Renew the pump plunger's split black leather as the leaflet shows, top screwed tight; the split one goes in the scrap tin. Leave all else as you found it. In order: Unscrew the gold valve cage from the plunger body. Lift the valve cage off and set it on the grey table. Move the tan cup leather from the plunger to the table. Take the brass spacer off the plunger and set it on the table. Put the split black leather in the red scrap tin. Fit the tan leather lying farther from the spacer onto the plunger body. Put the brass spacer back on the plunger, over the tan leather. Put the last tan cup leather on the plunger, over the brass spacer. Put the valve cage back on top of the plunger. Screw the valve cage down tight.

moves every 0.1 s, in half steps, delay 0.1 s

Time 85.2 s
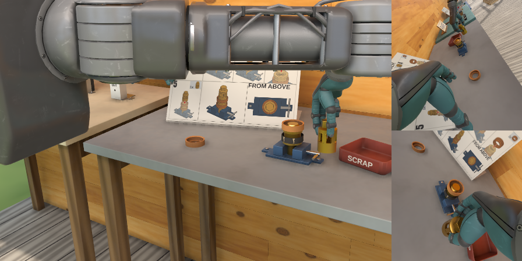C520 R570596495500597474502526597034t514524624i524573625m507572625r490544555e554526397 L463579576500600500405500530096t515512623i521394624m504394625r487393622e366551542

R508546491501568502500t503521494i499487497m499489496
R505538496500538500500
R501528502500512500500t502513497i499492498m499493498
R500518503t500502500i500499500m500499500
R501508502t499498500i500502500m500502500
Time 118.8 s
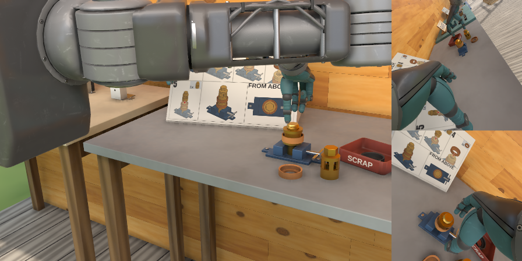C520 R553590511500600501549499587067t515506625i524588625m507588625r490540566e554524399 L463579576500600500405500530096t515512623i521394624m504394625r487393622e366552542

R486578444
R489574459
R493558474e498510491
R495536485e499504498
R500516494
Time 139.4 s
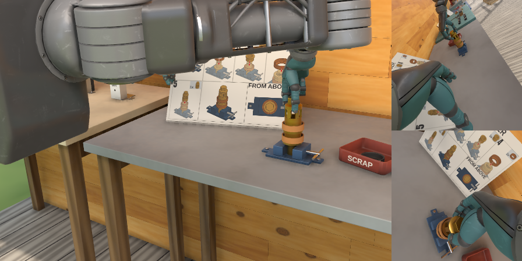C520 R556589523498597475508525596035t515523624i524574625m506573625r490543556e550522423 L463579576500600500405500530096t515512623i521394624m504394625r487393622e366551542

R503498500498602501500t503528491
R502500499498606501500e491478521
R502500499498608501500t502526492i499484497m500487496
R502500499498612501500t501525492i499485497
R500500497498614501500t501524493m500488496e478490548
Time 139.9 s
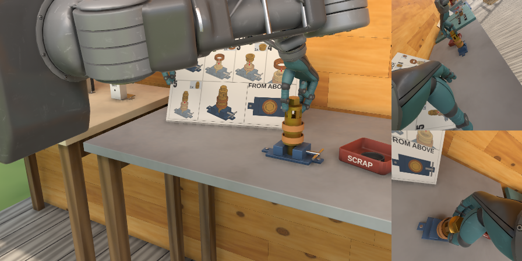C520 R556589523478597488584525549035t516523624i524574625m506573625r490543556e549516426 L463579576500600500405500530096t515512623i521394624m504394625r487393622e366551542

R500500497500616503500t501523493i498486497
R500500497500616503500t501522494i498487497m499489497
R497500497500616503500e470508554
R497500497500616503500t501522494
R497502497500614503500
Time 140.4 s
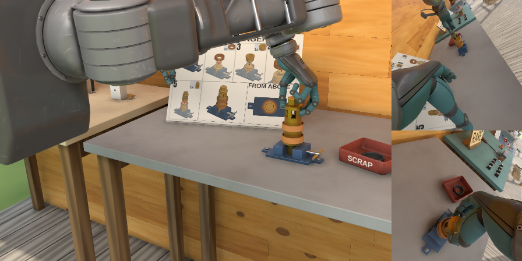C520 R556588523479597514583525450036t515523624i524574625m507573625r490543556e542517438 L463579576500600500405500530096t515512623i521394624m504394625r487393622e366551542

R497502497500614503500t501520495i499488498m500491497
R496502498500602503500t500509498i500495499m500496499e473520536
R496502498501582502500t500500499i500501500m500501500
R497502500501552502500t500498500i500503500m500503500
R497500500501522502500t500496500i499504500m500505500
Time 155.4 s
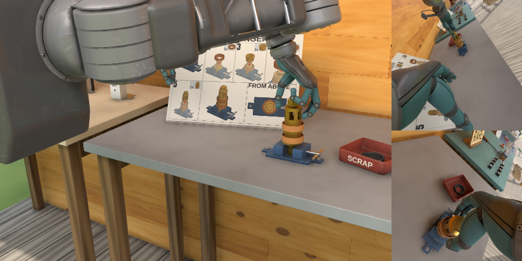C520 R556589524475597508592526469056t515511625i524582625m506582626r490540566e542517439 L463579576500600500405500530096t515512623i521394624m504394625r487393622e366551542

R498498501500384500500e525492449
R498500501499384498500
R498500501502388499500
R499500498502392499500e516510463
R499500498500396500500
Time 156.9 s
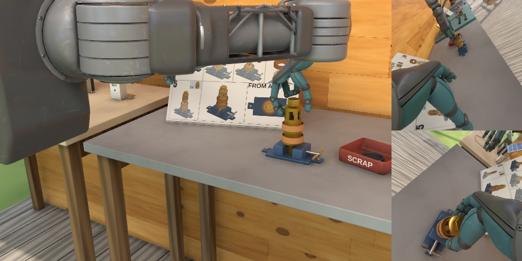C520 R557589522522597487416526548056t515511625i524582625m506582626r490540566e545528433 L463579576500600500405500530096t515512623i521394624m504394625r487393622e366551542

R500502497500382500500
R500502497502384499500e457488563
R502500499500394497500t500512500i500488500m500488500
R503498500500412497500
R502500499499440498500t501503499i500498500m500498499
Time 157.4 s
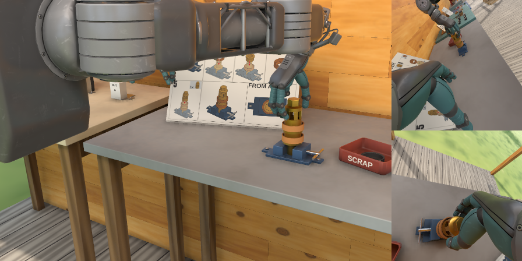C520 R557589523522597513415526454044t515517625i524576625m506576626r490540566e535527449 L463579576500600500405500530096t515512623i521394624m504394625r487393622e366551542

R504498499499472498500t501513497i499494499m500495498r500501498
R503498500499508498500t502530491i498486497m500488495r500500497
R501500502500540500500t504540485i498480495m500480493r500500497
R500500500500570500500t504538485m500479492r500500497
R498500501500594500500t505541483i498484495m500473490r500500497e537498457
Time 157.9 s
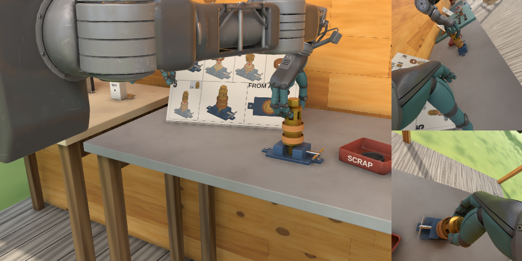C520 R557589523522597512415525454033t515524624i524568624m505576625r490540563e532528451 L463579576500600500405500530096t515512623i521394624m504394625r487393622e366551542

R498500501502608499500t504538484i498486496r500500497
R500498503500614500500t504534487i498488497m500478493r500501497
R501498502500614500500t503528491i499492499m500481495r500501497
R501498502500612500500t502522494i499494499m500484496e540490434
R501498502500612500500t502517496i499496499m500486497r500501498
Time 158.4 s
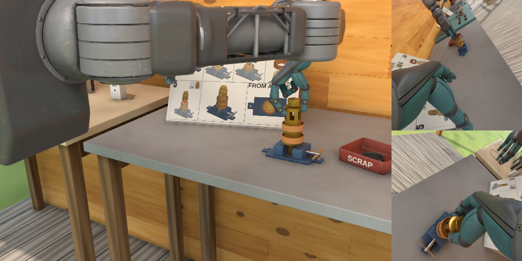C520 R557590522523597490411525538033t515524624i524569625m506576626r490541558e543528437 L463579576500600500405500530096t515512623i521394624m504394625r487393622e366551542

R503498503500610500500t501513497i499497499m500488497
R503498503500606500500t501508499i499499500m501490498r500501499e519476455 Le499500498
R503498503500602500500t501509498r500501499
R504498502500600500500t501514497i499496499m500485496r500501500
R503498500500598500500t501517496i499495499m500484495
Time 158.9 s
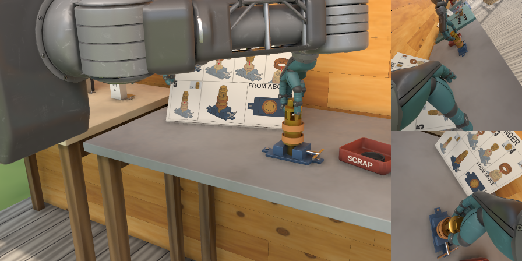C520 R556590522502597474491526596035t515523624i524570625m506576626r490543556e549523424 L463579576500600500405500530096t515512623i521394624m504394625r487393622e366551542

R503498500500598500500i498494499e500472500
R503498500498600501500
R503498500500602503500
R502500499500606503500t501516496i499495499m500486496e488482529
R502500499498610501500
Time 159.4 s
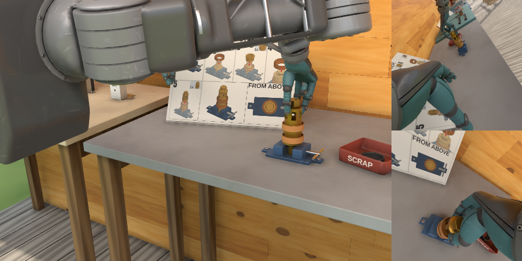C520 R556590523481597483571526566034t515523624i524569625m506576626r490543556e549518424 L463579576500600500405500530096t515512623i521394624m504394625r487393622e366551542

R502500499498612501500t501515497i499496499m500487497
R500500497500614503500
R500500497500602503500t501514497i499497499e477500546
R500500497498584501500m500488497
R499500496498554501500t503513497i499498499
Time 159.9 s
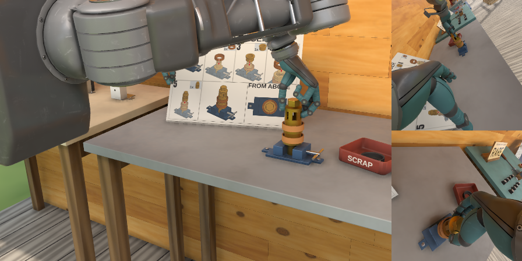C520 R556590524475597506594526479035t512523624i525569625m506576626r490543556e544516435 L463579576500600500405500530096t515512623i521394624m504394625r487393622e367552542

R499500496498526501500t506511497m500487496
Rt507507499i497498500m500494498
Rt508506499i497499500
Rt508508499m500492498
R500500494501508502500t504508499
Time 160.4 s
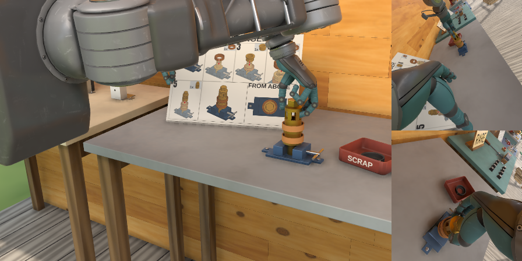C520 R556590524477597510589525463032t515524624i525569625m506573625r490543556e542517439 L463579577500600500405500530096t515512623i521394624m504394625r487393622e366552542

R500500494501522502500t502510498i498496499m500490497
R500500494498532501500m500491498
R499502493497534503500t502509498m500492498
R498502491498526501500t504508499i497498500
R498502491498514501500t503507499i497499500m500492498
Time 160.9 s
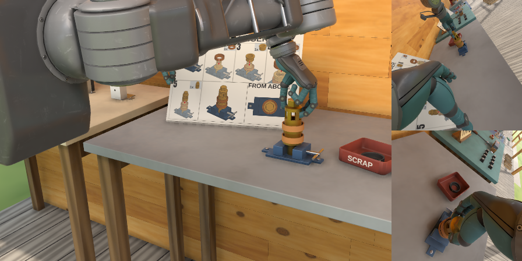C520 R557589525479597515580526445031t515524624i525568625m506573626r490543556e541518441 L463579577500600500405500530096t515512623i521394624m504394625r487393622e366552542

Rt502505499i498500500m500493498
Rt502503500i498501500m500494499r500499502
Rt501502500i499502500m500495499
R495502491500500503500t500501500i499501500m500498500r500500501
R495500491498496501500t499500500i499500500m500500499r500501498
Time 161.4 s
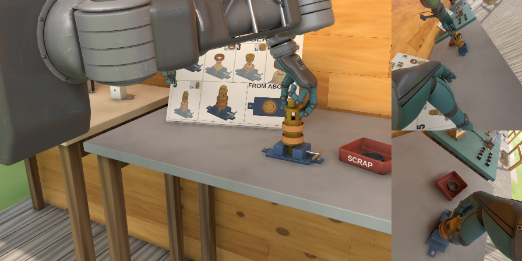C520 R557589525480597516578526443032t516524625i526568625m506573626r490542558e540518442 L463579577500600500405500530096t515512623i521394624m504394625r487393622e366552542

R495500491498494501500t500498500i500502500m500502500r500501498
Rt500496500i499505500m500504500
R498498491t499489500i500514500m500511500r500499503
R498490491t499486500i497521499m499516499r500498506
R501478492i496521499m499512499r500497507
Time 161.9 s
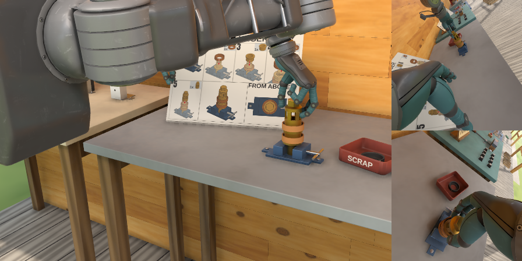C520 R556589524479597515580526445049t515516625i527577626m507583626r490542558e541518441 L463579577500600500405500530096t515512623i521394624m504394625r487393622e366552542

R500464500i497507500m500501500r500499505
R500450503i499498501m500496500r500499504e500474497
R500438500t500497500i500497501m500498500e499464496
R501438480497492497500t500491500i500506500m500507500
R504448449495478491500
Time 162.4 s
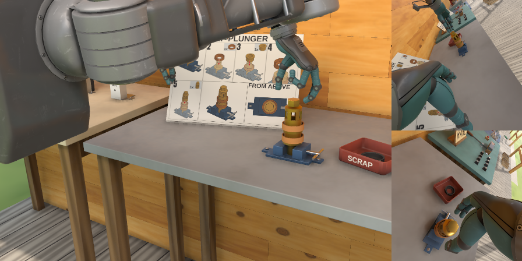C520 R556577523479597515580526445067t515506625i524588626m506588625r490540565e541512440 L463579576500600500405500530096t515512623i521394624m504394625r487393622e366551542

R507462423494468487500
R509478406493464485500
R508492398491464484500
R507500394493464482500e528490391
R506504400494464484500e521498390
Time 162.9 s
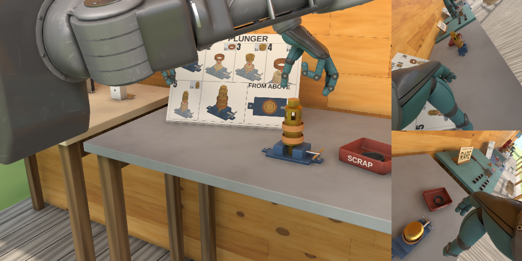C520 R559570500490599504595511471081t515499625i524595625m506595626r490540566e550506418 L463579576500600500405500530096t515512623i521394624m504394625r487393622e366551542

R506506405495468485500e514506393
R504508425498474489500e507510413
R502506451499482493500
R502504477499492496500
R501502492499498498500
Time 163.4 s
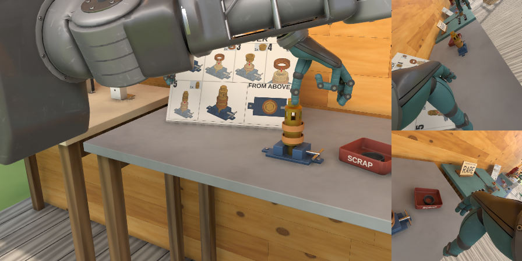C520 R560571481499600501600501493081t515499625i524595625m506595626r490540566e553507393 L463579576500600500405500530096t515512623i521394624m504394625r487393622e366551542

hold
R500500500
hold
hold
hold
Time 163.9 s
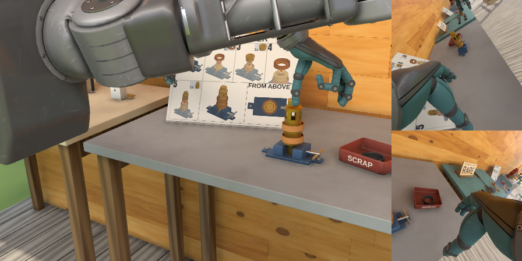C520 R560571480500600500600500494081t515499625i524595625m506595626r490540566e553508392 L463579576500600500405500530096t515512623i521394624m504394625r487393622e366551542

hold
hold
hold
hold
hold
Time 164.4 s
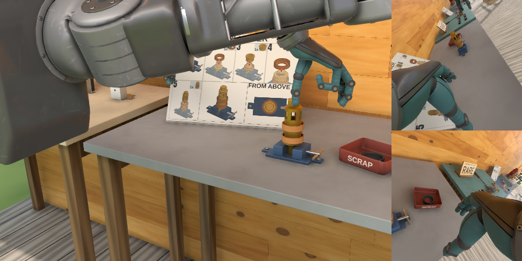C520 R560571480500600500600500494081t515499625i524595625m506595626r490540566e553508392 L463579576500600500405500530096t515512623i521394624m504394625r487393622e366551542

done
